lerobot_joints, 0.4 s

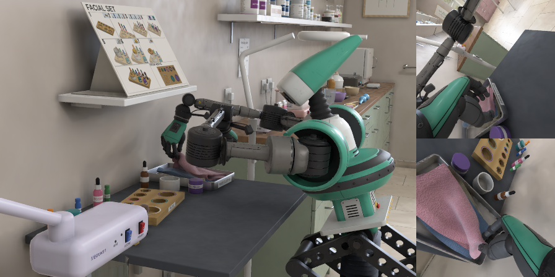R joints 109 33 -77 58 -92 82 121, 706 -236 866, 17 -42 -89, 22 90 -38, 3, tips 15 35 125, 21 52 126, 4 53 126, -12 47 122, -27 49 109. L joints 112 28 -82 111 90 -55 -16, 467 -107 901, 30 -9 -95, 11 99 -6, 30, tips 15 -24 125, 21 -70 126, 4 -69 126, -13 -70 122, -28 -72 109. Torso joints 112. Base. Camera -192 1761 1343, 35 -92 -18, -93 -36 2
{"right_j1.pos": 109.1, "right_j2.pos": 33.2, "right_j3.pos": -77.3, "right_j4.pos": 58.1, "right_j5.pos": -91.9, "right_j6.pos": 82.2, "right_j7.pos": 120.7, "right_grip.pos": 3, "right_thumb_x.pos": 15.2, "right_thumb_y.pos": 34.6, "right_thumb_z.pos": 125.2, "right_index_x.pos": 21.3, "right_index_y.pos": 51.8, "right_index_z.pos": 126.0, "right_middle_x.pos": 4.0, "right_middle_y.pos": 52.8, "right_middle_z.pos": 126.1, "right_ring_x.pos": -12.3, "right_ring_y.pos": 46.8, "right_ring_z.pos": 121.6, "right_little_x.pos": -27.4, "right_little_y.pos": 48.6, "right_little_z.pos": 109.4, "left_j1.pos": 112.4, "left_j2.pos": 28.0, "left_j3.pos": -81.7, "left_j4.pos": 110.9, "left_j5.pos": 90.3, "left_j6.pos": -55.0, "left_j7.pos": -16.2, "left_grip.pos": 32, "left_thumb_x.pos": 14.8, "left_thumb_y.pos": -23.9, "left_thumb_z.pos": 124.6, "left_index_x.pos": 20.9, "left_index_y.pos": -69.6, "left_index_z.pos": 125.7, "left_middle_x.pos": 4.4, "left_middle_y.pos": -69.1, "left_middle_z.pos": 125.6, "left_ring_x.pos": -12.8, "left_ring_y.pos": -69.5, "left_ring_z.pos": 121.5, "left_little_x.pos": -27.7, "left_little_y.pos": -71.5, "left_little_z.pos": 109.2, "t1.pos": 111.9, "forward.pos": 0.0, "left.pos": 0.0, "turn_left.pos": 0.0}

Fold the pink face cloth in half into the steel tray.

{"right_j1.pos": 107.4, "right_j2.pos": 33.7, "right_j3.pos": -77.0, "right_j4.pos": 59.2, "right_j5.pos": -91.7, "right_j6.pos": 80.2, "right_j7.pos": 119.4, "right_grip.pos": 0, "right_thumb_x.pos": 19.2, "right_thumb_y.pos": 71.0, "right_thumb_z.pos": 108.2, "right_index_x.pos": 19.0, "right_index_y.pos": 31.3, "right_index_z.pos": 116.2, "right_middle_x.pos": 4.4, "right_middle_y.pos": 42.2, "right_middle_z.pos": 120.6, "right_ring_x.pos": -12.3, "right_ring_y.pos": 47.3, "right_ring_z.pos": 121.6, "right_little_x.pos": -27.9, "right_little_y.pos": 49.4, "right_little_z.pos": 109.4, "left_j1.pos": 112.4, "left_j2.pos": 28.0, "left_j3.pos": -81.7, "left_j4.pos": 110.9, "left_j5.pos": 90.3, "left_j6.pos": -55.0, "left_j7.pos": -16.2, "left_grip.pos": 32, "left_thumb_x.pos": 14.9, "left_thumb_y.pos": -23.5, "left_thumb_z.pos": 123.8, "left_index_x.pos": 20.9, "left_index_y.pos": -69.7, "left_index_z.pos": 125.7, "left_middle_x.pos": 4.4, "left_middle_y.pos": -69.0, "left_middle_z.pos": 125.7, "left_ring_x.pos": -12.7, "left_ring_y.pos": -69.3, "left_ring_z.pos": 121.5, "left_little_x.pos": -27.6, "left_little_y.pos": -71.2, "left_little_z.pos": 109.2, "t1.pos": 111.9, "forward.pos": -0.1, "left.pos": 0.2, "turn_left.pos": 0.0}
